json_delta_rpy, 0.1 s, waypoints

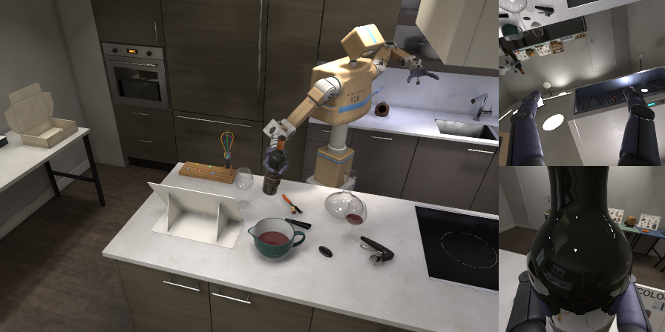R 220 -876 384, 62 -74 -26, -75 -66 8, 16, tips 0 -22 144, 0 11 139. L 328 245 560, 57 -82 -7, 81 54 20, 126, tips 0 75 146, 0 -74 147. Base. Camera 1012 -1830 1190, -60 60 -53, 70 71 2

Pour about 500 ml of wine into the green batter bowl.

{"right": {"position": {"x": 8.5, "y": -2.8, "z": 15.8}, "rotation": {"roll": 0.2, "pitch": -3.0, "yaw": 4.3}, "grip": 0.01, "thumb": {"thumb_x": 0.0, "thumb_y": 33.4, "thumb_z": -15.5}, "index": {"index_x": 0.0, "index_y": -31.2, "index_z": -16.3}}, "left": {"position": {"x": 0.3, "y": 0.3, "z": 0.0}, "rotation": {"roll": -0.1, "pitch": 0.0, "yaw": 0.0}}}
